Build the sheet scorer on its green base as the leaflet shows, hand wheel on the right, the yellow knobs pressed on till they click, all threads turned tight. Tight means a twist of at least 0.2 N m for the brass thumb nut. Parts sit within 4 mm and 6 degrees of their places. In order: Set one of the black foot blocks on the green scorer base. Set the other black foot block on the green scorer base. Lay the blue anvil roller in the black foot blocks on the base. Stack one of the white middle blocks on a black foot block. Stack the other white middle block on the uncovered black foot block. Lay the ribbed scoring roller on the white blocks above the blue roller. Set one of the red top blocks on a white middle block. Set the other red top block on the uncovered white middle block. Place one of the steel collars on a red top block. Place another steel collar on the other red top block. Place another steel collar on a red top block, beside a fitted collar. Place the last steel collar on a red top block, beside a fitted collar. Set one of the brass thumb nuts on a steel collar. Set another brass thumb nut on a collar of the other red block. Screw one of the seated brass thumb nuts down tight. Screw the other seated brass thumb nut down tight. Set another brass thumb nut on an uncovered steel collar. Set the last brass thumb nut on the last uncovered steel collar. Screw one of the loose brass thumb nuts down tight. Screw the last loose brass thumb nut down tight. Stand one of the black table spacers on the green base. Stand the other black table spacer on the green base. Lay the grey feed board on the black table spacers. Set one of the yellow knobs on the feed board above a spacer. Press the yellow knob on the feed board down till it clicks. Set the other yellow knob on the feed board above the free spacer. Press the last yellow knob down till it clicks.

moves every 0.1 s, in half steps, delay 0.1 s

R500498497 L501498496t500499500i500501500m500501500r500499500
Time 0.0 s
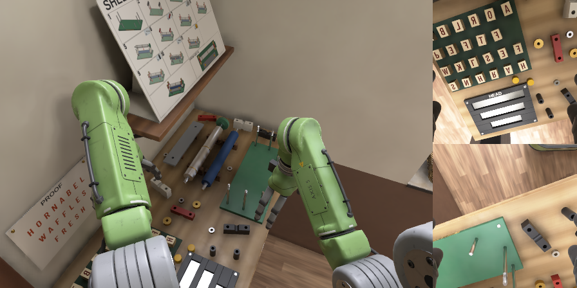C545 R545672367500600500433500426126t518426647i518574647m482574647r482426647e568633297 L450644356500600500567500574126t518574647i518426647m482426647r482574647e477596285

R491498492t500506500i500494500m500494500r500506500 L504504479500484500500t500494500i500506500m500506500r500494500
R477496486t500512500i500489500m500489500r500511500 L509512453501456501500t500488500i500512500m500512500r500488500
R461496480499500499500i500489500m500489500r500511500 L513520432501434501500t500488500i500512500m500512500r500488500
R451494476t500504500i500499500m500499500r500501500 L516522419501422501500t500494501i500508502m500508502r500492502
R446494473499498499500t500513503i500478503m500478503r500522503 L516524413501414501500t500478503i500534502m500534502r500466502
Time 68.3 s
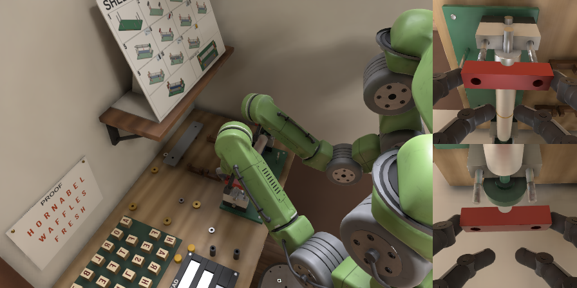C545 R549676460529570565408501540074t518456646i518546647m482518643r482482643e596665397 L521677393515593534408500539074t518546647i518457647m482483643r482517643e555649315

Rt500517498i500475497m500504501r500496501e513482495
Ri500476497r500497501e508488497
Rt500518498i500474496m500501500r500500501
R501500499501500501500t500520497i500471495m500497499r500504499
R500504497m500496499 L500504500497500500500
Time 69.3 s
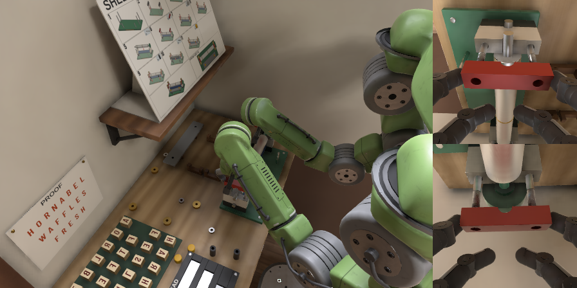C545 R549678459529569566409500540074t518456646i518546647m482519643r482482643e598664396 L520679393515594532408501539074t518546647i518457647m482483643r482517643e554649316

R501506499t500515499i500478498m500505501r500495501 L501506499
R501506499t500518498i500474497m500499500r500499500 L501506499
Rt500520498i500471496m500496499r500505499
Rt500521497m500494498 L501500499
Rt500520497i500471495
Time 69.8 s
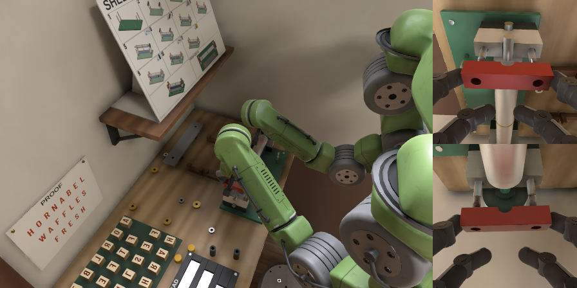C545 R549679459529569566408500540074t518456647i518546647m482520644r482480644e598665396 L520681393515594532408501539074t518546647i518457647m482483643r482517643e555650316

hold
R501502499t500518498i500473496m500502501r500499500 L501502499
R501518499t500517498i500475497m500504502r500496501e504500498 L501518499
R501534499t500516498i500476497m500506502r500495501 L501532499
R501536499i500477497r500495501 L501536499
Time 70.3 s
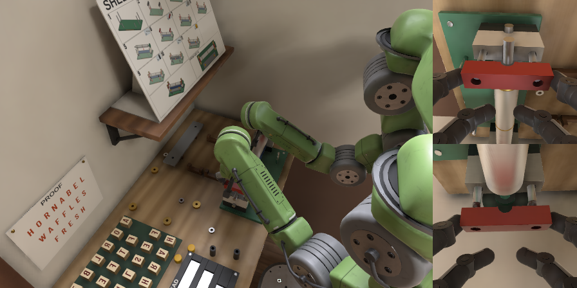C545 R549682459529570566409500540074t518456647i518546647m482520644r482480644e599665396 L520684393515594532408502539074t518547647i518457647m482483643r482517643e555650316

R501530499t500512499i500482498m500501500r500499500 L501530499t500485499i500522497
R501518499t500504500i500494500m500498500r500501500 L501518499t500495500i500508500
Rt500499500i500501500 L501506499t500501500i500499500m500499500r500501500
R501500499t500499500i500501500m500499500r500501500 Lt500501500i500499500m500498500r500502500
Rt500499500i500502500m500502500r500499500 Lt500502500i500498500m500497500r500503500
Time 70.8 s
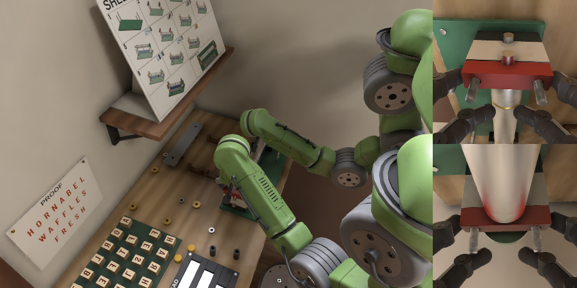C545 R549688459529569566408500540077t518454647i518548647m482521644r482479644e600668395 L520689393515594532408501539077t518548647i518455647m482483643r482517643e556653315

Rt500498500i500502500m500503500r500498500 Lt500502500i500498500m500497500r500503500
Rt500495500i500506500m500509501r500492501 Lt500505500i500495500m500492501r500508501
Rt500489500i500511500m500521502r500479502 Lt500510500i500490500m500478503r500521503
Rm500527502r500472502 Lm500471504r500529504
Rt500495500i500505500m500523501 Lt500504500i500495500m500474503r500526503
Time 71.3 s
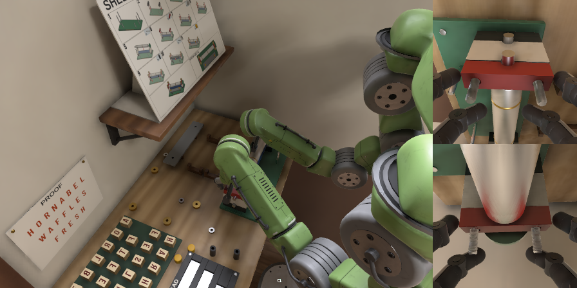C545 R549688459529570566408500540093t518446647i518556647m482533646r482467646e600668395 L520689393515594532408501539092t518556647i518448647m482470645r482530645e556653315

Rt500501500i500499500r500486500 Lt500499500i500500499m500484501
Rt500504500i500497500m500506500r500494500 Lt500496500i500503500r500508500
R503480497i500496500 L501482499t500496500
R503448497t500503500i500495500 L501454499t500496500m500498500
R482438496496494496500t500496500i500502500m500506500r500494500 L502444480
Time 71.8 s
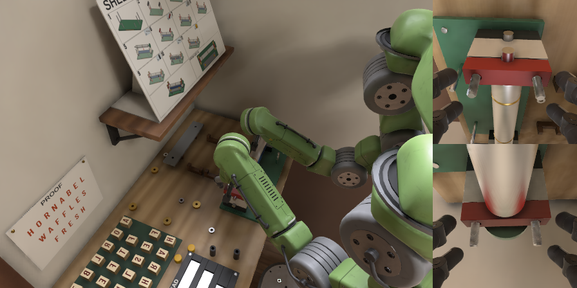C545 R549685459529570566408500540093t518447647i518556647m482552647r482448646e600667395 L520686393515594532408501539091t518555647i518447647m482449647r482552647e556653315

R449452493490484490500t500490500i500508500m500511500r500489500 L500456453
R422478489490476490500 L500476431t500499500e523494461
R406506488493474496500e468498508 L504492415e536502451
R401524491497474500500e477498503 L507502421e536504454
R401532494500474503500e480498503 L507504438e529506467
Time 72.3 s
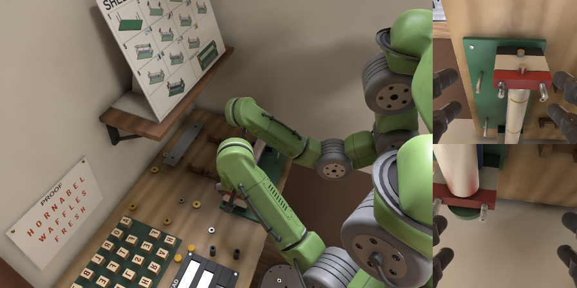C545 R531679457521572566403508523109t518437647i518562647m482562647r482438647e588662398 L521678377515593533408501539089t518553647i518448647m482448647r482552647e560650308

R401538497499474504500 L506502462e517506483
R401540500499474504500 L504502484
R401538502499474504500
R401536502497474506500
R401534502496472504500
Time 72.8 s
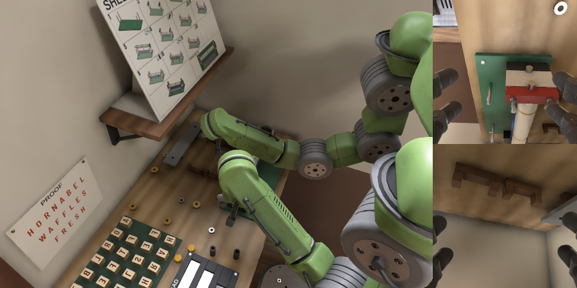C545 R503689456505573568400507500109t518437647i518563647m482563647r482437647e575663400 L522679371515594532408501539089t518553647i518448647m482448647r482552647e565651303

R401530502494472503500
R400524501490472502500
R400518501486472500500
R414514501484476499500
R435514499484480496500
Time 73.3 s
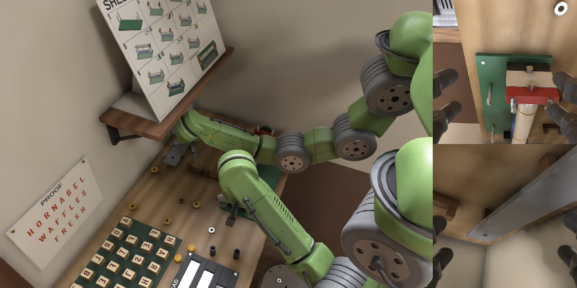C545 R475696456490579561403507475109t518437647i518563647m482563647r482437647e558659403 L522679371515594532408501539089t518553647i518448647m482448647r482552647e565651303

R460510498490488496500
R486504500496494499500
hold
R504498498
hold
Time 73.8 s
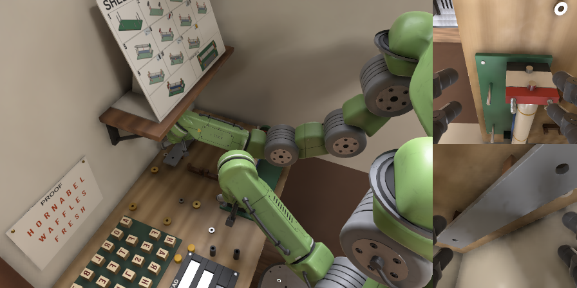C545 R468698456488583555406508468109t518437647i518563647m482563647r482437647e550655406 L522679371515594532408501539089t518553647i518448647m482448647r482552647e565651303

R501508499
R503524497500500503500
R503530497
R504530498
R503522500
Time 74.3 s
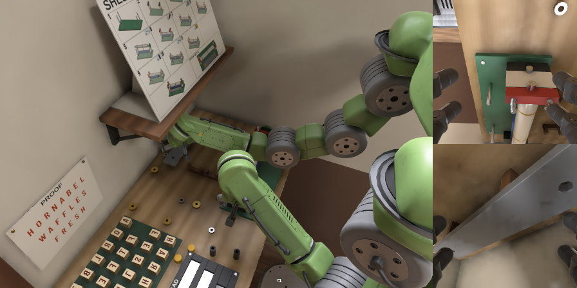C545 R468703455487582555406507468109t518437647i518563647m482563647r482437647e551657405 L522679371515594532408501539089t518553647i518448647m482448647r482552647e565651303

R501512499
R497502489
R491502475
R486502465
R485500461
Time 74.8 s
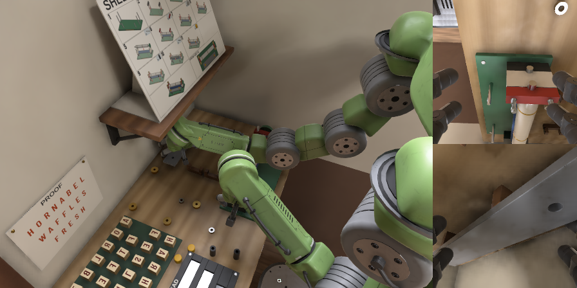C545 R466706452486582555406506468109t518437647i518563647m482563647r482437647e551657404 L522679371515594532408501539089t518553647i518448647m482448647r482552647e565651303

R488500461i500501500
R491500461
R501500462
R512500464
R518500464
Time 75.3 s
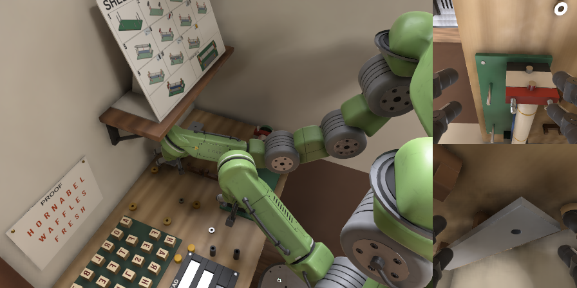C545 R464706441486582555406506468110t518437647i518563647m482563647r482437647e549657400 L522679371515594532408501539089t518553647i518448647m482448647r482552647e565651303

R519500463
R519500466
R520500467
R526500472
R533500479i500499500
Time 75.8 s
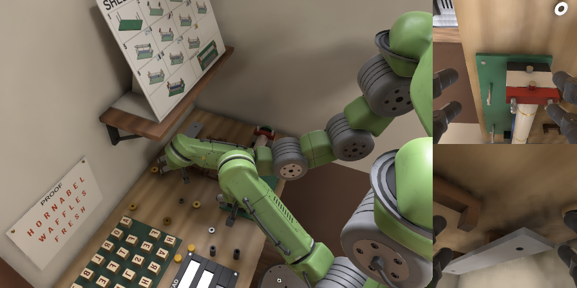C545 R469706432486582555406506468111t518437647i518564647m482563647r482437647e554659396 L522679371515594532408501539089t518553647i518448647m482448647r482552647e565651303

R528498488
R514494494
R504488498
R501480501
R501482501
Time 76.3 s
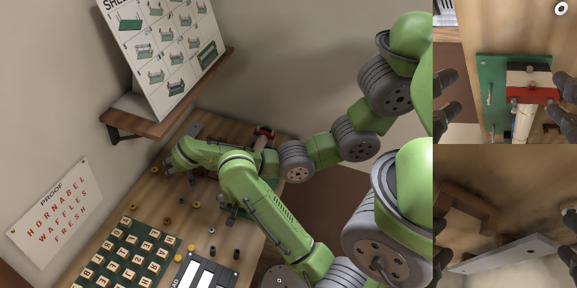C545 R474704430487582555406506468110t518437647i518563646m482563647r482437647e559661395 L522679371515594532408501539089t518553647i518448647m482448647r482552647e565651303

hold
hold
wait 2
R500498500
hold
R501498501
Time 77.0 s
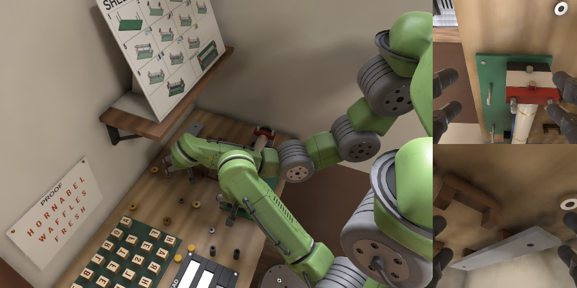C545 R474702430487582555406507468110t518437647i518563646m482563647r482437647e559661395 L522679371515594532408501539089t518553647i518448647m482448647r482552647e565651303

hold
hold
R504496498
R520480491
R536462482
R543462481
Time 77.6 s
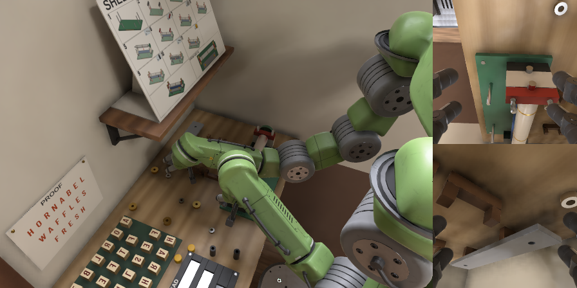C545 R475701429487582555406506467110t518437647i518563646m482563647r482437647e560661395 L522679371515594532408501539089t518553647i518448647m482448647r482552647e565651303

R541472483
R525484491
hold
hold
hold
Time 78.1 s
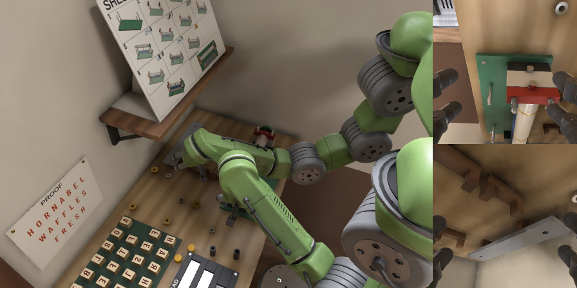C545 R483694426486582555406506467110t518437647i518563646m482563647r482437647e566662394 L522679371515594532408501539089t518553647i518448647m482448647r482552647e565651303

B500501500
B499508496
B497521488
R501498493500500500500 B494535480
R498496487 B492545475
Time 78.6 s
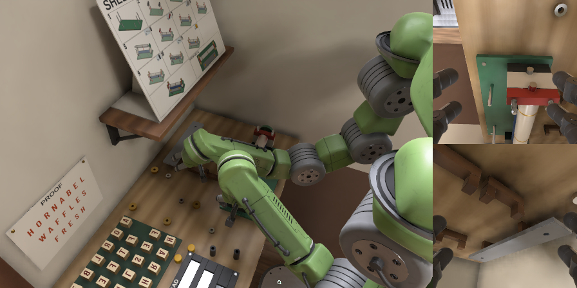C545 R484695426488583555405506469110t518437647i518563646m482563647r482437647e566662391 L522679369515594531409502541089t518553647i518448647m482448647r482552647e563651300

B491551472
B492552472
B493548474
L502500507 B494539478
B495526485
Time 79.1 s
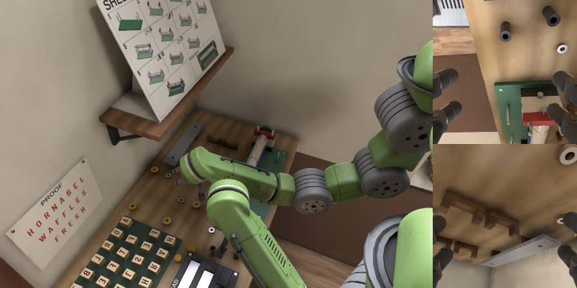C545 R486694408493582556403507479110t518437647i518563646m482563647r482437647e565661368 L518679348519593530413501550089t518553647i518448647m482448647r482552647e553651277

B498512493
hold
hold
hold
hold
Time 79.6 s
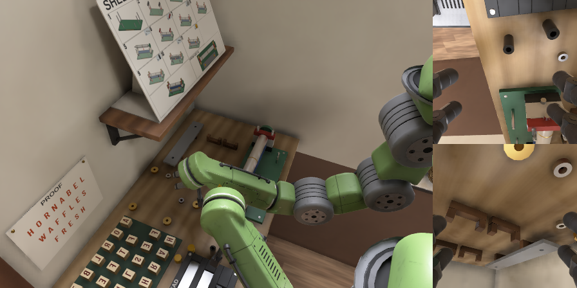C545 R487695406495583556402506482110t518437647i518563646m482563647r482437647e564662362 L517679345520594529415501552089t518553647i518448647m482448647r482552647e549651272

hold
hold
hold
hold
hold
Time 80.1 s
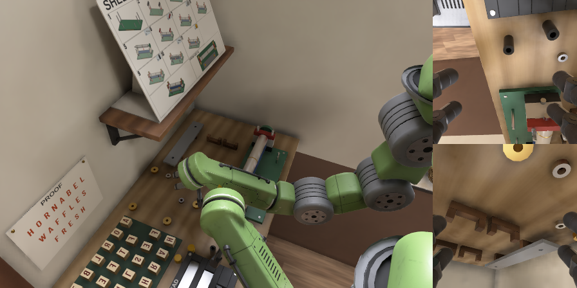C545 R486694405495582556402507482110t518437647i518563646m482563647r482437647e564661362 L517679344520593530415501552089t518553647i518448647m482448647r482552647e550651272

Li500499500m500499500r500501500
Lt500505501i500495501m500495501r500505501
Lt500513502i500487501m500487501r500513501
Lt500516501i500482500m500482500r500518500
Lt500516499i500484499m500484499r500516499
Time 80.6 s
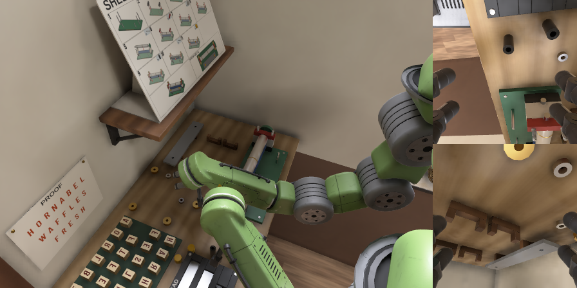C545 R487695405495583556402506482110t518437647i518563646m482563647r482437647e564661362 L517679345520594529415501552099t518558648i518443648m482442648r482558648e550651272

Li500490499
Lm500496499r500504499
hold
hold
hold
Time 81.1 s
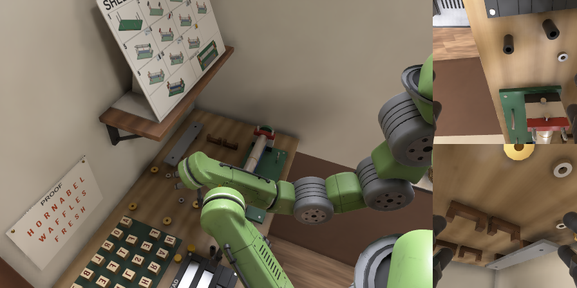C545 R487695405495583556402506482110t518437647i518563646m482563647r482437647e564661362 L517679345520594529415501552126t518574647i518426647m482427647r482573647e550651272

Rt500497500i500502500m500503500r500497500
Rt500493500i500506500m500507500r500493500
Rt500491500i500509500m500510500r500490500
Rt500492500i500509500m500508500r500492500
Rr500495500
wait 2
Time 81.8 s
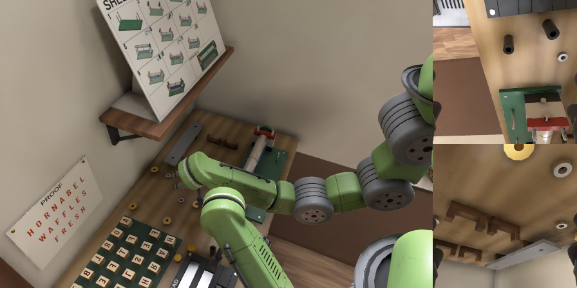C545 R487695405495583556402506482126t518426646i518574646m482574647r482426646e564661362 L517679345520594529415501552126t518574647i518426647m482426647r482574646e550651272

hold
R497498503497476489500t500506500i500495500m500496500r500505500 L499506507499504501500t500495500i500505500m500505500r500495500
R490500507492450476500t500511500i500489500m500490500r500511500 L495514514499508504500t500490500i500510500m500510500r500490500
R486502512494438472500t500512500i500488500m500489500r500512500 L491518521496512507500t500488500i500511500m500512500r500488500
R485502513496434472500t500510500i500489500m500489500r500511500 L488522524496516507500t500490500i500510500m500511500r500489500
R485502510496432472500t500507500i500489500m500489500r500511500 L488524527496516507500t500493500i500510500m500511500r500489500
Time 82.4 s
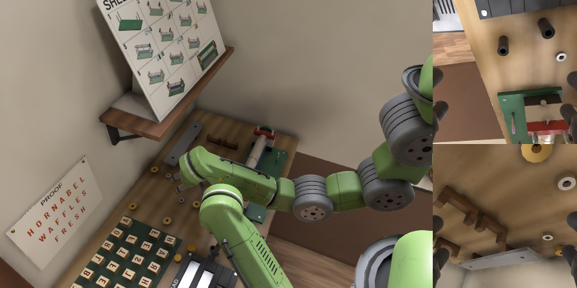C545 R484695407491585551414519453113t518436647i518565647m482565647r482435647e564661363 L515682348519595527418500557114t518565647i518435647m482436647r482564647e548651274

R483502509498430473500t500505500i500488500m500489500r500512500 L488526527497516509500t500495500i500510500m500511500r500488500
R483504509501430476500t500505500i500488500m500489500r500512500 L488524527497516509500t500495500i500510500m500511500r500488500
R485506507502430474500t500505499i500488499m500489499r500512499 L489524526496516507500t500494500i500510500m500511500r500488499
R485506507504428476500t500507500i500488494m500489496r500512494 L488522527495516509500t500493500i500511498m500511495r500488494
R485506510504428479500t500508500i500488490m500489492r500512490 L487522529495516509500t500492500i500511495m500512491r500488489
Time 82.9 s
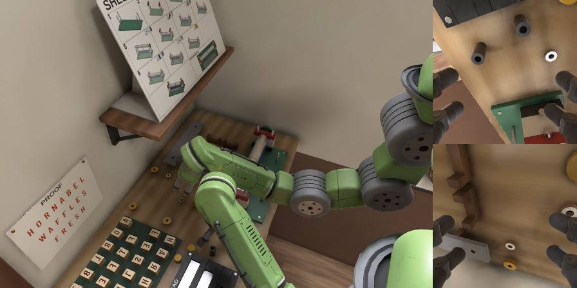C545 R479697409482589542468535412086t518446647i518548647m482549647r482452647e563659366 L511689355516597519428498569090t518555647i518449647m482451647r482548647e543652282

R483508509507428479500t500509499i500487485m500487485r500513485 L487524529496516507500t500492499i500512489m500512485r500487485
R483508509508428480500t500509496i500489489m500488487r500511489 L487524529497516506500t500491496i500512485m500511488r500489489
R482508510507428481500t500509492i500490493m500489491r500510493 L488522527496516507500t500491493i500511488m500510492r500490494
R482508510508426483500t500509489i500492498m500491497r500508498 L488522527496516507500t500491490i500510493m500509497r500495498
R480508509511426486500t500512487i500496499m500497499r500504499 L486522526496516504500t500488487i500508498m500503499r500496499
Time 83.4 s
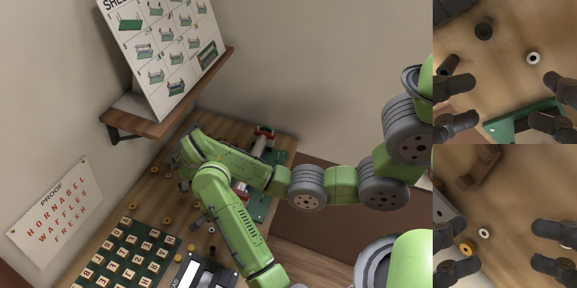C545 R473699412475591532538540416054t518459643i518529631m482530631r482471631e561657369 L507696363513598512440498580057t518541644i518469633m482470632r482529631e538651291

R480510509512426487500t500510491i500497500m500496500r500503500 L488522524496516504500t500489490i500505500m500504500r500497500
R479512510512428487500t500508495 L491520521496514504500t500491494i500503500r500497500
R479512510514428488500t500506499 L493518516496512504500t500494498
R479514510515426493500t500495503i500498499m500498499r500502499 L496516510499508504500t500501503i500501500
R478516509517430494500t500503500i500499500m500499500r500501500 L499514504500506503500t500501500i500505498m500505498r500495498
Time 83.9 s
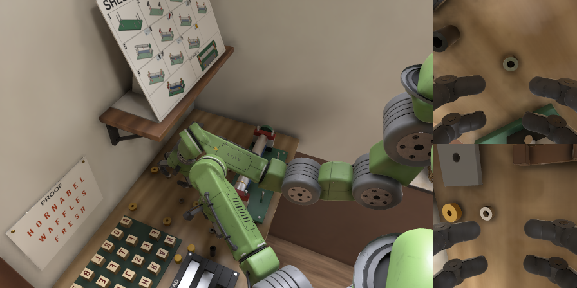C545 R467703414468592523586538467035t518473630i518524631m482524631r482476631e559655373 L503702369510599505452500588035t518527631i518476631m482476631r482524631e534651299

R482518508514442494500 L501508501t500497500i500501500m500501500r500499500
R486516506511456497500 Lt500496498r500501500
R493510502506474500500 Li500498501m500498501
R500502500
hold
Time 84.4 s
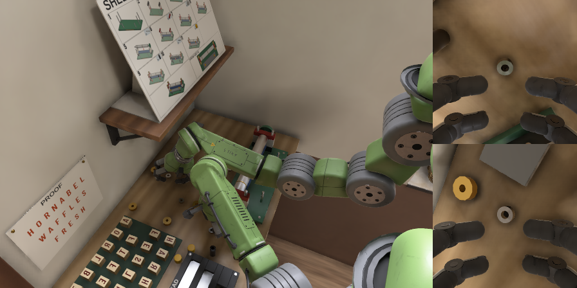C545 R462708416463591516592535515031t518476630i518523631m482523631r482477631e557654376 L503704370509599505455500589030t518524631i518477631m482477631r482523630e534651300

hold
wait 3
R501498496
hold
hold
hold
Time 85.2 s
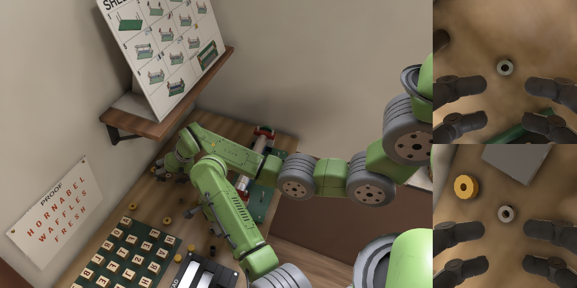C545 R462707416462591516592536515031t518476630i518523631m482523631r482477631e557654376 L503704370509599505454500589031t518524630i518477631m482477631r482524630e534651300

R499506501496500490500 L501518499
R497512503492500479500 L503538497
R494514503491500475500 L504542498
R494516503489500473500 L503536500t500497500i500503500m500503500r500497500
R496514502488500475500 L503524500t500491500i500508500m500509500r500492500
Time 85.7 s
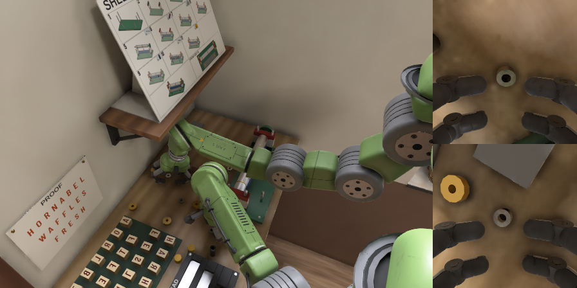C545 R461711417477597510597522513031t518476630i518523631m482523631r482477631e549649379 L504712370509599505455500589031t518524630i518477631m482477631r482524630e535654300

R496512502488500475500 L503512497t500488500i500511500m500512500r500488500
R497510500491500478500 Lt500499500i500502499m500502499r500498499
R497506500492500482500t500502500i500497500m500497500r500503500 Lt500499499i500504498m500504497r500496498
R499506499495500487500t500508500i500492500m500492500r500508500 Lt500498497i500506496m500505495r500495496
R500502500497500492500t500511500i500489500m500489500r500511500 L501500499t500496498i500507497m500507497
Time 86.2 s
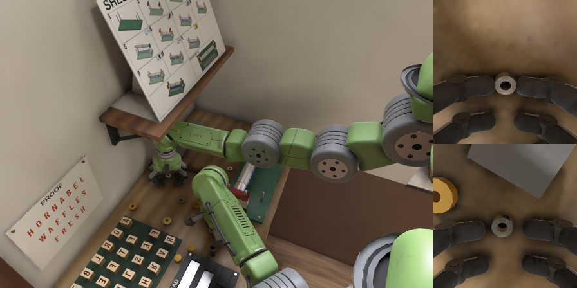C545 R461714417498600501599502512029t518477630i518522631m482522631r482478631e532634386 L504714370509599505454500589016t518516629i518484629m482485629r482516629e535655299

Rt500505500i500499500m500499500r500501500 Lt500496499i500507498r500494498
Rt500500499i500497498m500497498r500503498 Lt500496499m500504499
Rt500500498i500495497m500495497r500505497 Lt500495499i500507498m500503500r500497500
Rt500503498i500491496m500491496r500509496 Li500508497
L501498499t500494498m500502500r500498500
